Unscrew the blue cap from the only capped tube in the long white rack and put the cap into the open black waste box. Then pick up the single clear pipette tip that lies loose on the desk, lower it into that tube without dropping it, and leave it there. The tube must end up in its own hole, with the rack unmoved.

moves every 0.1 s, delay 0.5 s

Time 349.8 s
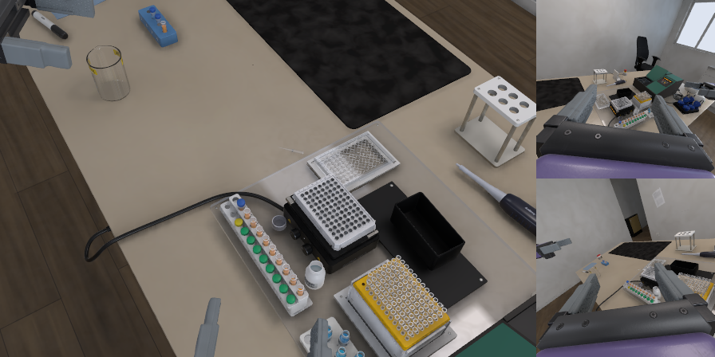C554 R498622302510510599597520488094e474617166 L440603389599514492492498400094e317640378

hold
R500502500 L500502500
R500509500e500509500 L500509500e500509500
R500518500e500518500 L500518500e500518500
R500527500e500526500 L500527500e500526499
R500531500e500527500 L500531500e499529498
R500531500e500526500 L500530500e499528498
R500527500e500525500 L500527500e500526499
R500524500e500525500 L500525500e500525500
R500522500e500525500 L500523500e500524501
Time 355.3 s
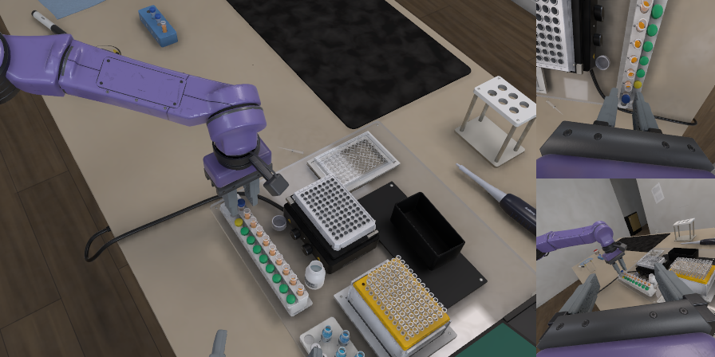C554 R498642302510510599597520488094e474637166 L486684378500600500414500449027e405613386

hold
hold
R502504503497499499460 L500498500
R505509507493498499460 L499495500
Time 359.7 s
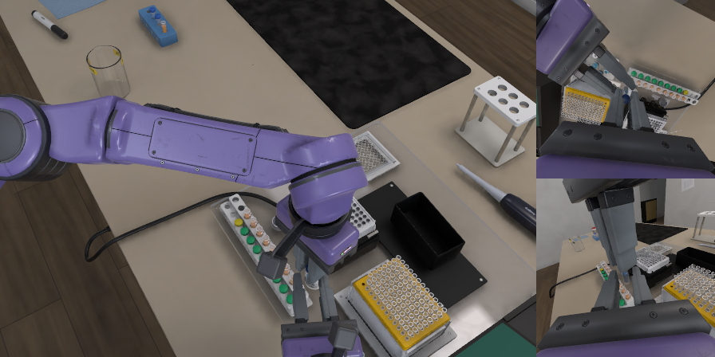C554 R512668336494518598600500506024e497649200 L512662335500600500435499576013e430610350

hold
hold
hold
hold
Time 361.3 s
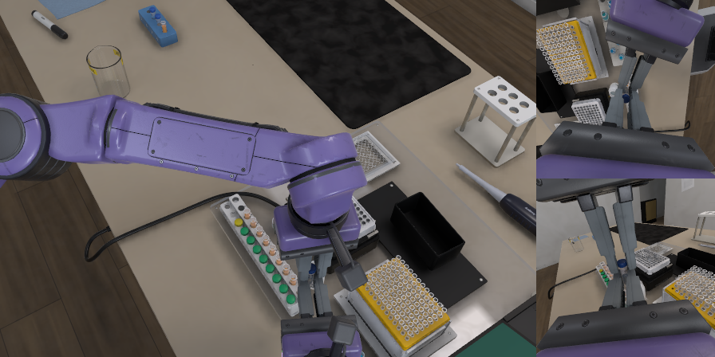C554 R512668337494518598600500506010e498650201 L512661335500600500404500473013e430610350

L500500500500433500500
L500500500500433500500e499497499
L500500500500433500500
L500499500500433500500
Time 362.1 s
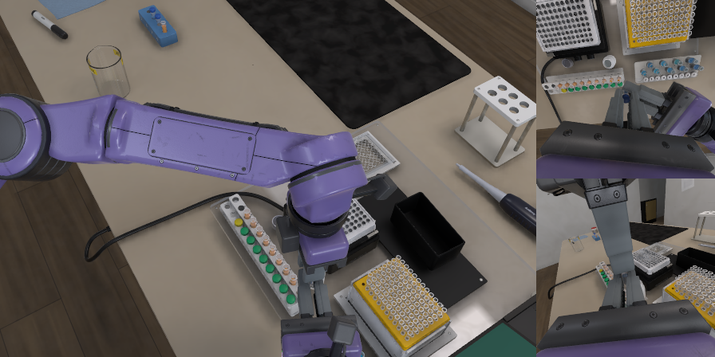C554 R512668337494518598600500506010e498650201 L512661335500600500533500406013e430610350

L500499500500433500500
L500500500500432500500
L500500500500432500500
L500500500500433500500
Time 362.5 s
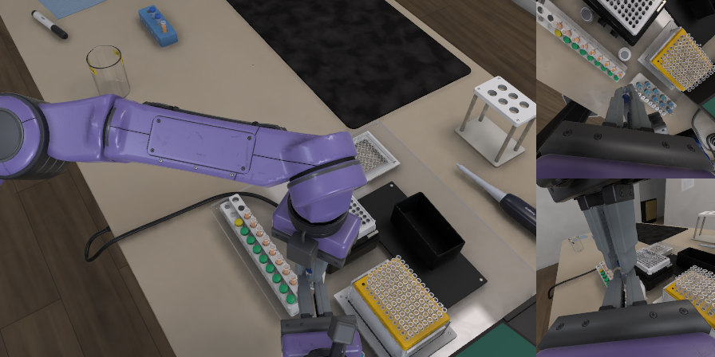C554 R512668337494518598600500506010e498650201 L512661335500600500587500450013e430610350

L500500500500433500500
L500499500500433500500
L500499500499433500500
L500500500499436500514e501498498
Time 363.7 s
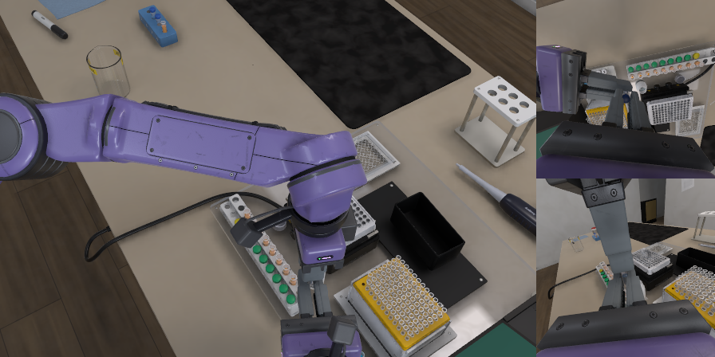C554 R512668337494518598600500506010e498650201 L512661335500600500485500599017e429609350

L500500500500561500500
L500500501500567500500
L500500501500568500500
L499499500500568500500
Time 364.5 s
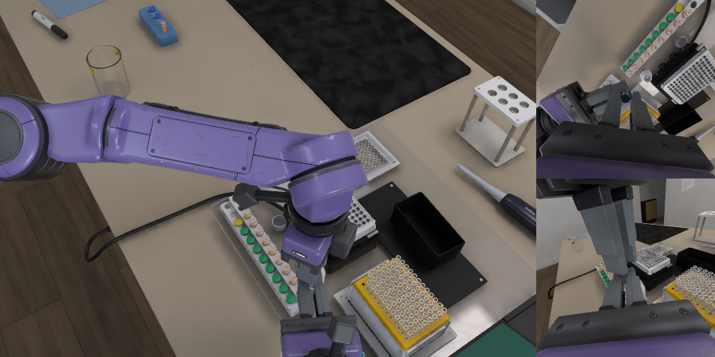C554 R512668337494518598600500506010e498650201 L512661335500600500556500583019e430609350

hold
L500499500500501500490
hold
hold
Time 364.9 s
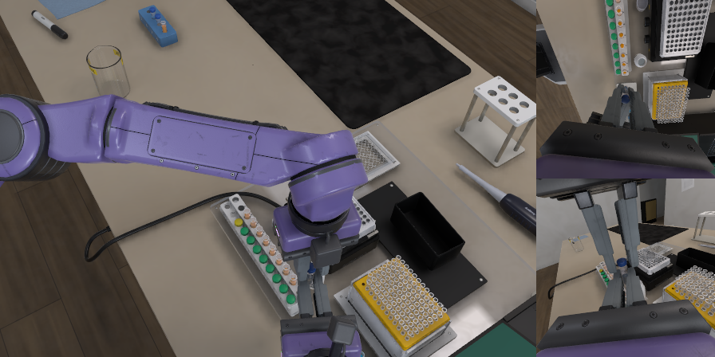C554 R512668337494518598600500506010e498650201 L512661335500600500597501526019e430610350

L500500500500500500494
L500500500500496500500
L500500500500477500500
L500499500500455500500
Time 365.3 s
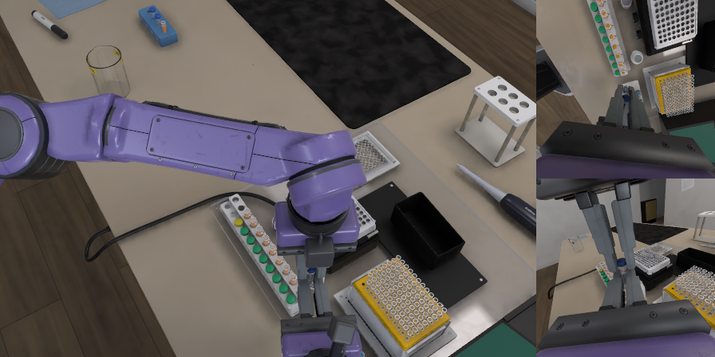C554 R512668337494518598600500506010e498650201 L512661335500600500600500506013e430610350

L500499500500439500500
L500498500500433500500
L500499500500432500500
L500499500500432501500
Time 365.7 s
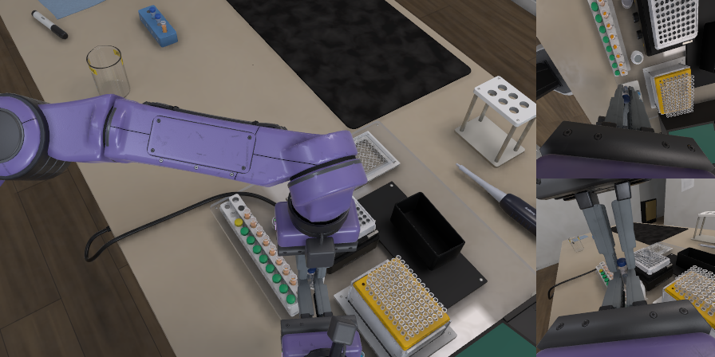C554 R512668337494518598600500506010e498650201 L512661335500600500600500507013e430610350

L500499500500432501500e499498496
L500499500500435500500
L500499500500454500500
hold
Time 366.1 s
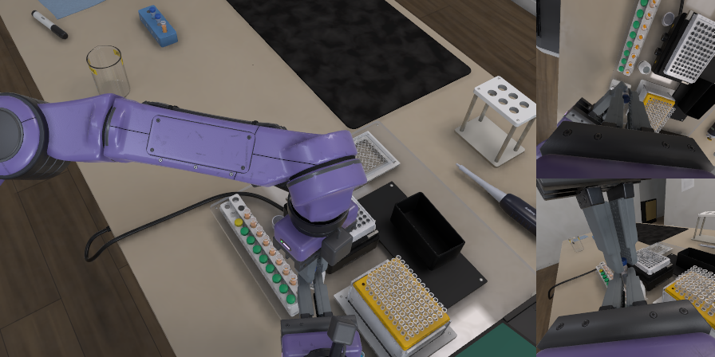C554 R512668337494518598600500506010e498650201 L512661335500600500570500572013e430610350

hold
hold
hold
L500496500
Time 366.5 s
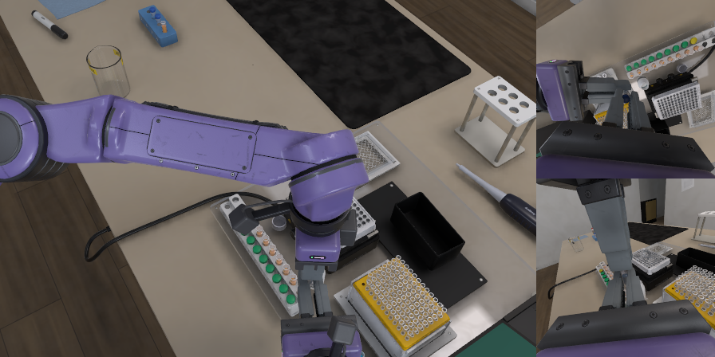C554 R512668337494518598600500506010e498650201 L512660335500600500497500600013e430609349

L500492500
L501489501500502499500
R500500500 L503489503501506498500
L508493508503517494500
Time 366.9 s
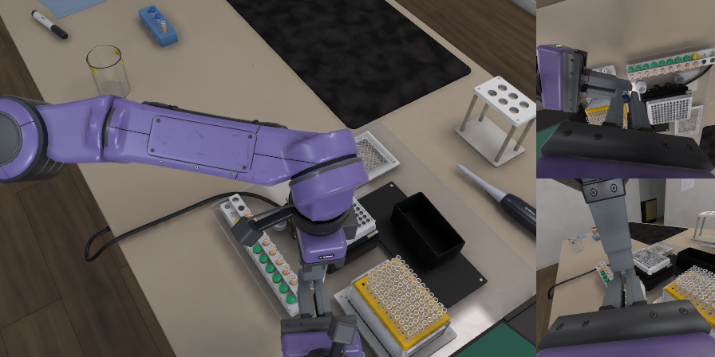C554 R512668337494518598600500506010e498650201 L512660335500600500485500599013e430609349

L515498513506529490500
L522502519510543486500
L527503524514552483500
L530503526518558483500
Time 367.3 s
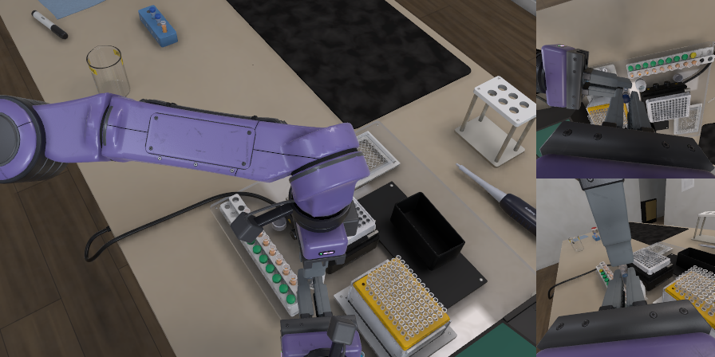C554 R512668337494518598600500506010e498650201 L513658335500600500486500599013e430608348

L532503527523559483500
L532504527527559484500
L532506527531557485500
L532510527536556488500
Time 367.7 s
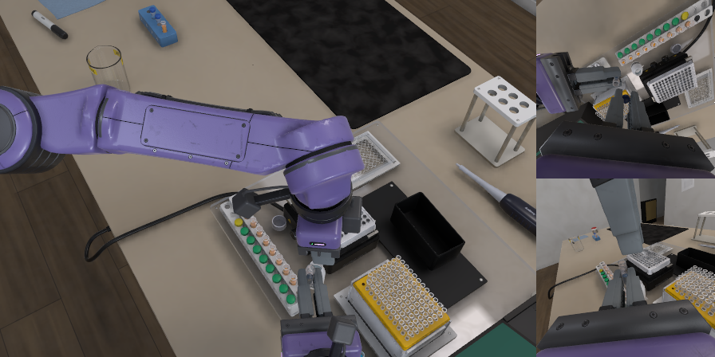C554 R512668337494518598600500506010e498650201 L518657340513599505524492597013e428607351

L532515528540555489500
L533520528544554491500
L533524529548553493500
L533526529552550494500
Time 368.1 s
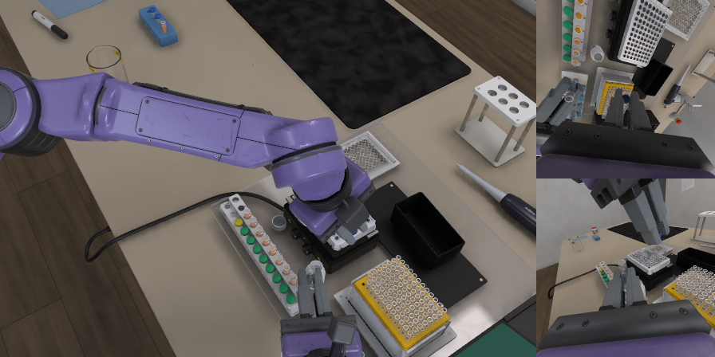C554 R512668337494518598600500506010e498650201 L528658348536593512571464561013e426608358

L532526529554546495500e508520498
L528524525550539496500
L524519521544531497500
L516513514531521498500
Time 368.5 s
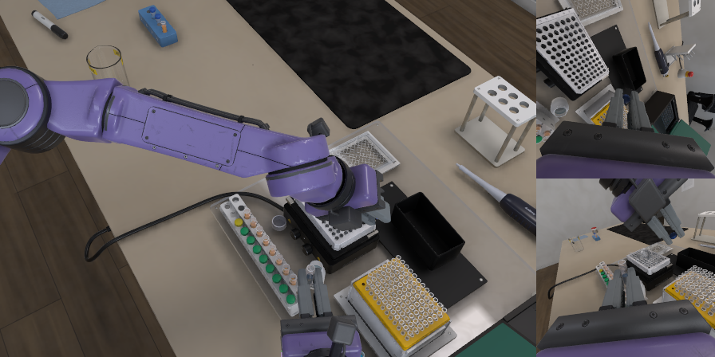C554 R512668337494518598600500506010e498650201 L540664359561577520579445473013e425613364

L510508508519512499500
L504504504509505499500
hold
L500500500501501500500
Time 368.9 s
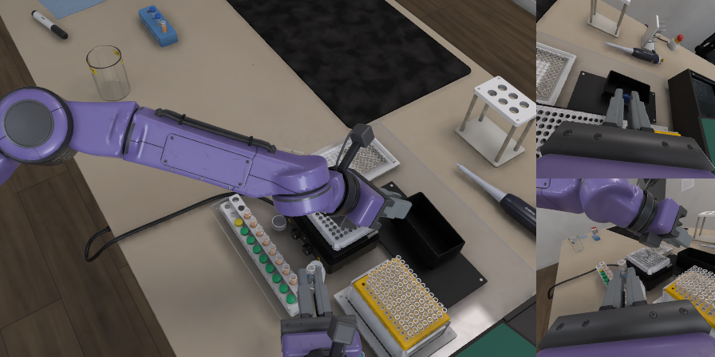C554 R512668337494518598600500506010e498650201 L551673369577559525544479413013e427620364

hold
hold
hold
L504505498500504500500
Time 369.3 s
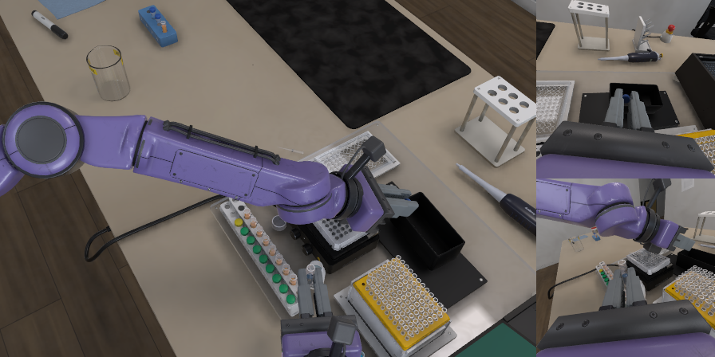C554 R512668337494518598600500506010e498650201 L555676372582552526531500405013e429624362

L510511496500508500500
L515516494500510500500
L517516495500510500514
L512512497500507499509
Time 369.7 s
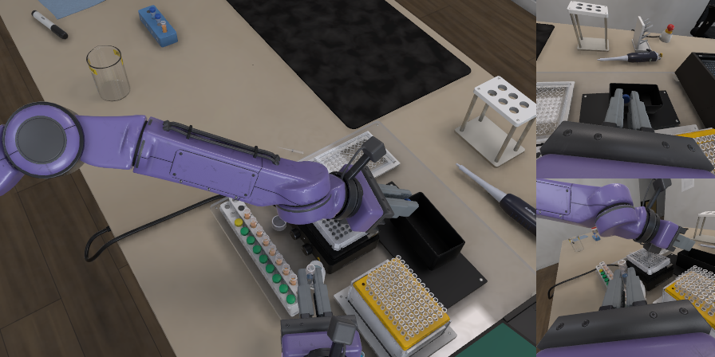C554 R512668337494518598600500506010e498650201 L555676372582552526530500405013e429624362

L506506499500504499500
hold
hold
hold
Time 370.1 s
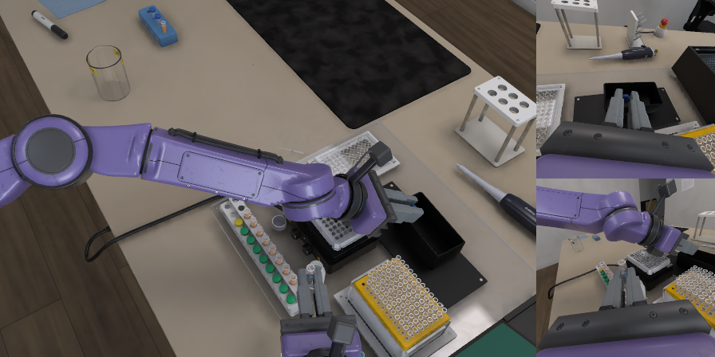C554 R512668337494518598600500506010e498650201 L558679370583552518521500402015e430629361

L492489498500501500500
L483479495500502501500
L473467489500505502500
L467463483499509504500
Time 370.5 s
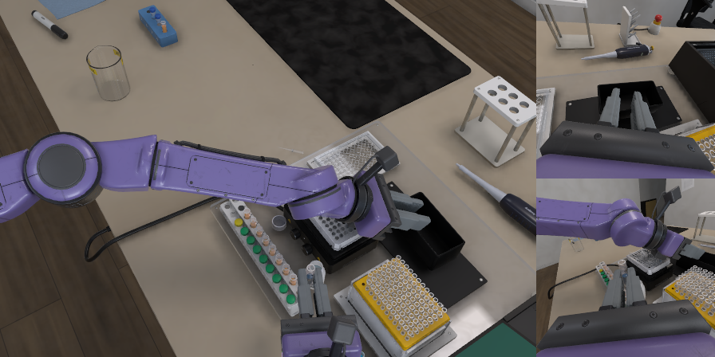C554 R512668337494518598600500506010e498650201 L561682370584552514517500401022e432636359

L464459476499514505500
L462456471499518506500
L461455467500521507500
L460455466500522508500
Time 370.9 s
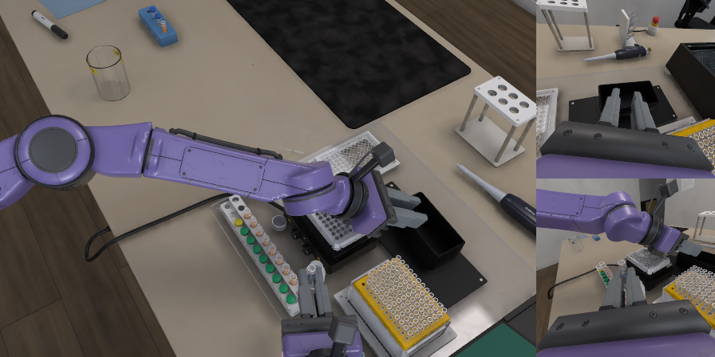C554 R512668337494518598600500506010e498650201 L557677369585552513515500401022e430631362

L460461466501522508500
L459470466501522508500
L457483465502523507500
L457494465502523507500
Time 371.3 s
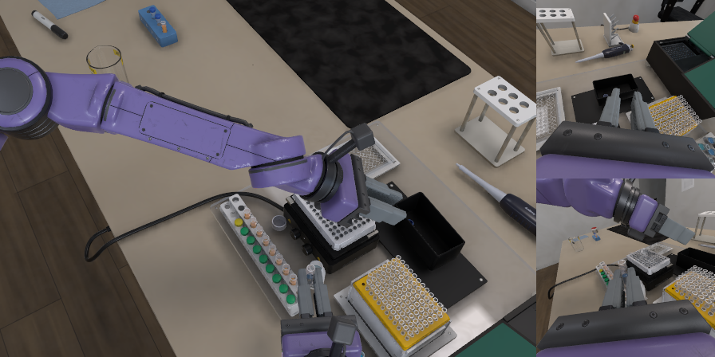C554 R512668337494518598600500506010e498650201 L545663361583556499499500400022e420616373

L458502467502522507500
L461505470502520507500
L468505476502516506500
L477504483502512504500
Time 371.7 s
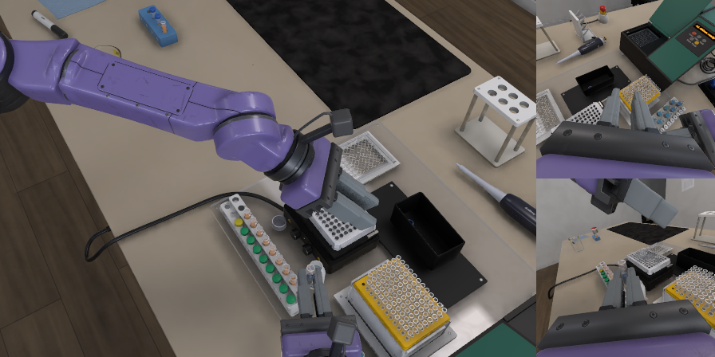C554 R512668337494518598600500506010e498650201 L531651349574564480474500403022e410611380

L487502490
hold
hold
hold
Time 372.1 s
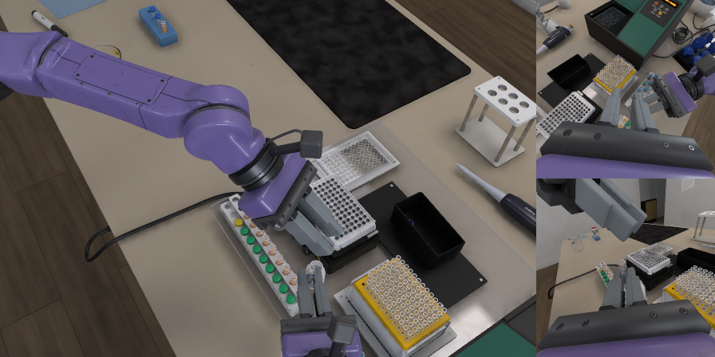C554 R512668337494518598600500506010e498650201 L517651338562570465451500413022e404611385

L501503499
L501506499
L502512498
L503516498
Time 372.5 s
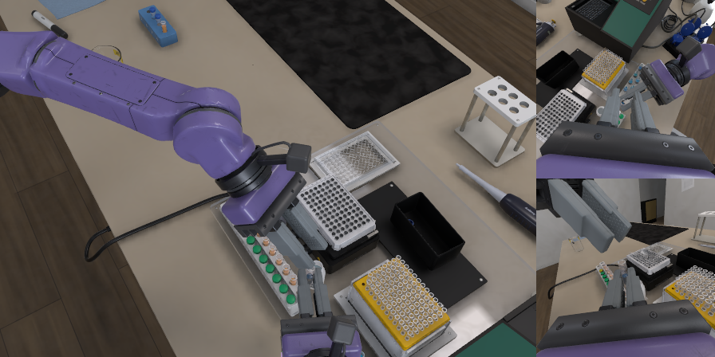C554 R512668337494518598600500506010e498650201 L513652335558572461444500417022e402611386

L503518497
L503516497
L502511498
L501507499
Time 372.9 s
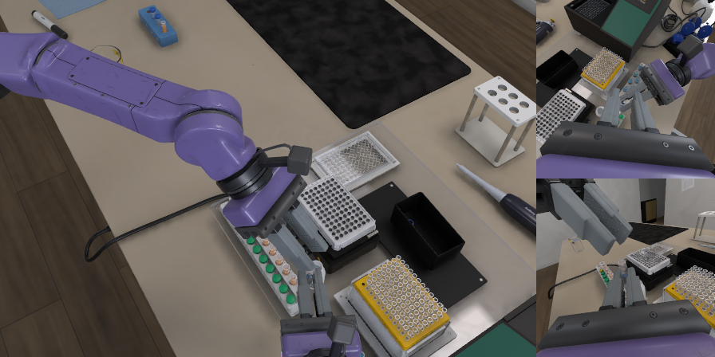C554 R512668337494518598600500506010e498650201 L513653334558572461444500417022e403612386

hold
hold
hold
L500500500500501500484
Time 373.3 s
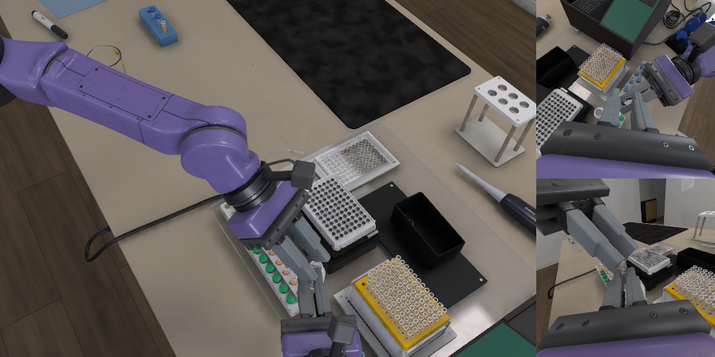C554 R512668337494518598600500506010e498650201 L514658334558572461444500417022e404614386

hold
hold
hold
hold
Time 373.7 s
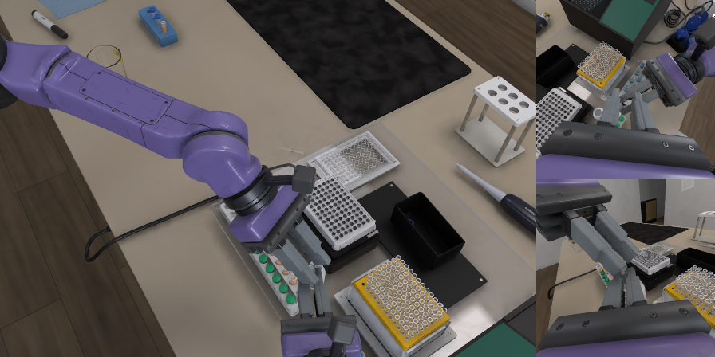C554 R512668337494518598600500506010e498650201 L514660333558572461444500417022e405615386

hold
hold
hold
hold
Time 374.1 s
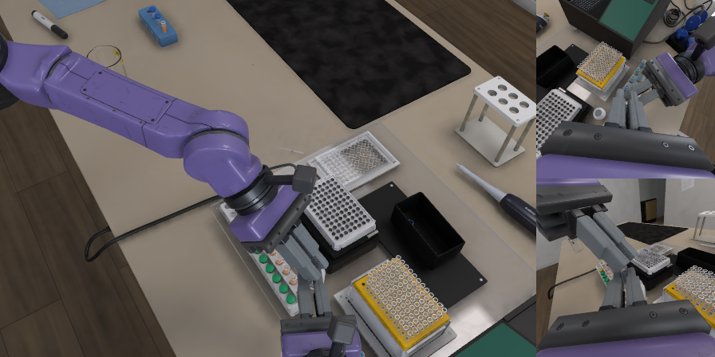C554 R512668337494518598600500506010e498650201 L514660333557572461443500418009e405615386

R500500500500500500516
hold
hold
hold
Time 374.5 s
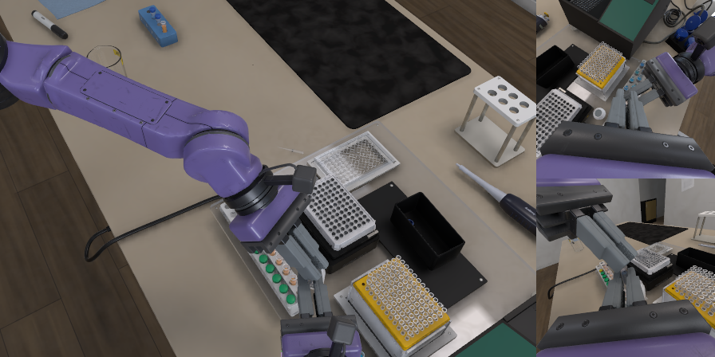C554 R512668337494518598600500506010e498650201 L514660333557572461443500418009e405615386

R500499496
R500498489
R500494479 L499500501
R498490469 L497500504
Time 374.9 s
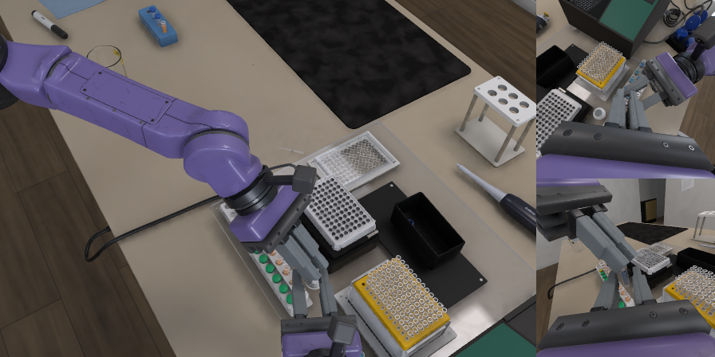C554 R512668337494518598600500506026e498650201 L514660333557572461443500418009e405615386

R492482470499501500500 L493501510501500501500
R482474480497502500500 L489503517502500502500e490496505
R475468493496503500500 L487504522502500503500
R474469500496503500500 L486505524502500503500
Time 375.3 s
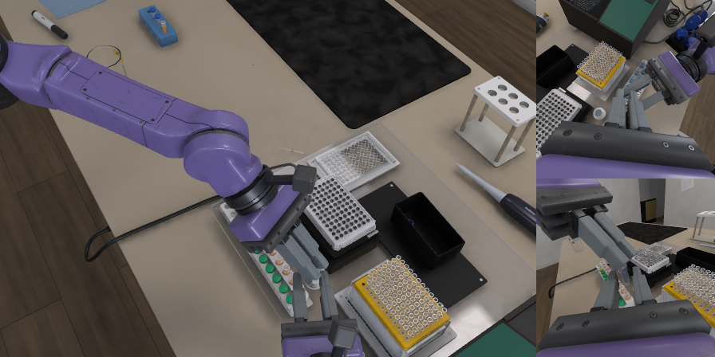C554 R512667335494518598600500506026e497650200 L514660334557572460443500418009e405615386

R476472503496502500500 L487505524502500503500
R479474503496502500500 L486505524502500503500
R482477503497502500500 L484505528502500504500
R485481501497502500500 L480506533502500504500
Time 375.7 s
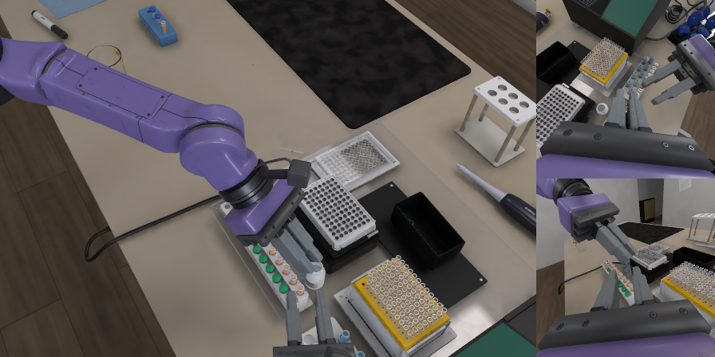C554 R509661326496520598600500504026e494644190 L512661337556573462443500418009e403615387

R491488501 L478507538503500505500
L478508539503500505500
L478508539504500505500
L478508538504500505500
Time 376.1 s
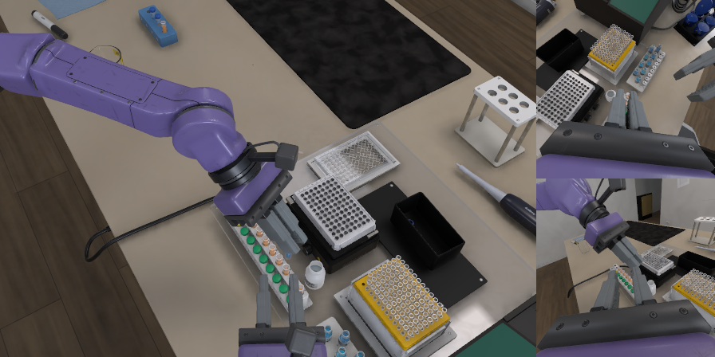C554 R500651327499524597600500501026e493625191 L507662346554576463443500418009e398615390

L479508536503500505500
R499500500 L481509533503500505500
L486510526504500505500
L491512518504500506500
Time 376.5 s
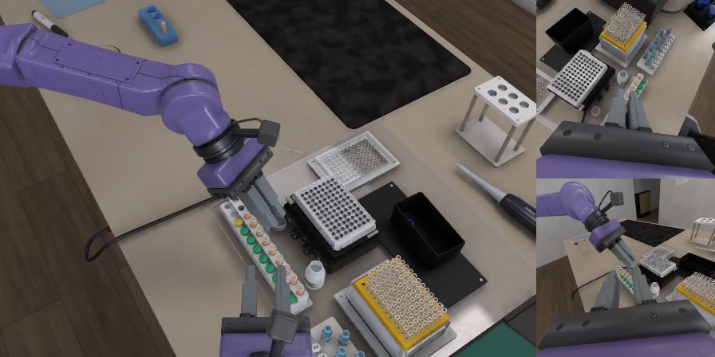C554 R497647327500526597600500500026e490612192 L500664357550579465443500418009e391616394

L496514509504500506500
L499515503504500506500
L501513500504500505500
L501510499503500504500
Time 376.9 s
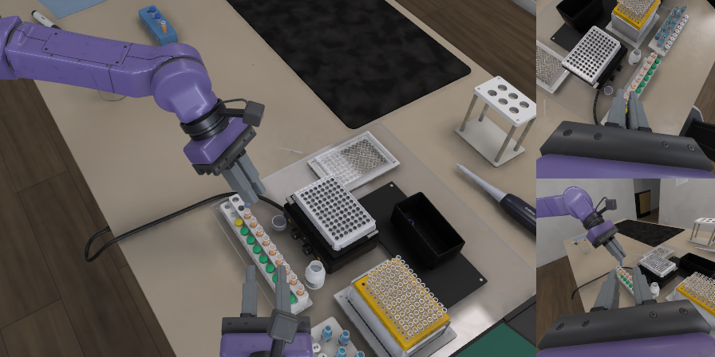C554 R497647327500526597600500500026e490612193 L492668371545584469443500418009e385617396

L500506499502499503500
L500503500
hold
hold
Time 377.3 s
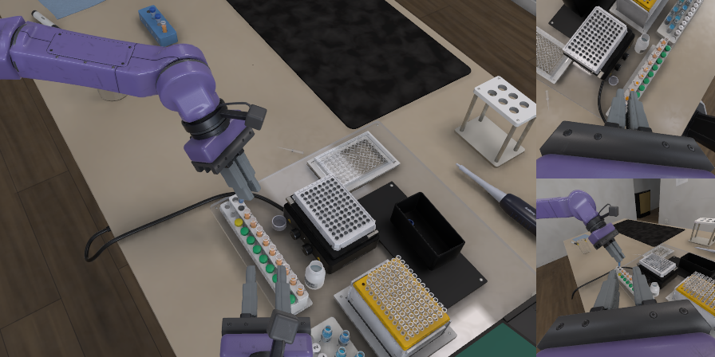C554 R497647327500526597600500500026e490612193 L491673375539588473443500418009e385616396

hold
hold
hold
hold
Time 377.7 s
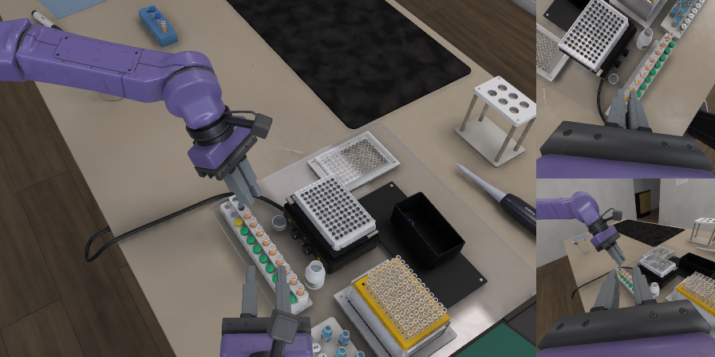C554 R497647327500526597600500500026e490612193 L491675375536590475444500417009e388616395

hold
hold
hold
L500501500
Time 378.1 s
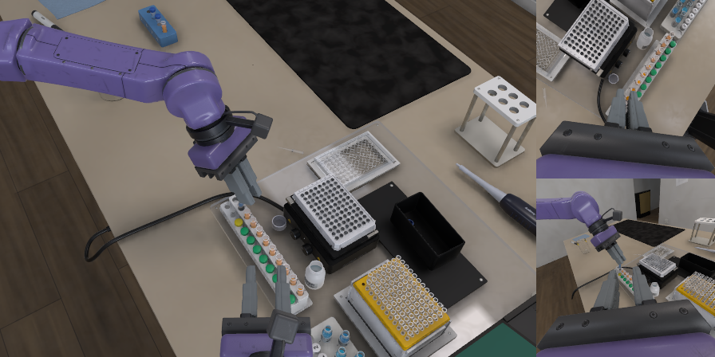C554 R497647327500526597600500500026e490612193 L491675375536590475444500417009e388616395

L500502500499500499500
L500503500
L500504500499500498500
L500503500499500498500
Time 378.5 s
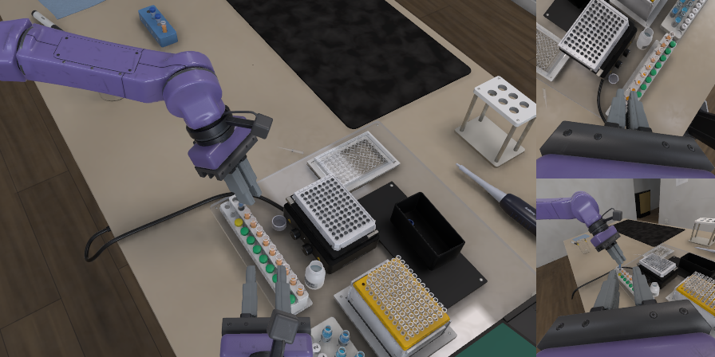C554 R497647327500526597600500500026e490612193 L491675375536590475444500417009e388616395

L500502500498500497500
L499500501497500496500
L498500501496500495500
L497500502495500493500
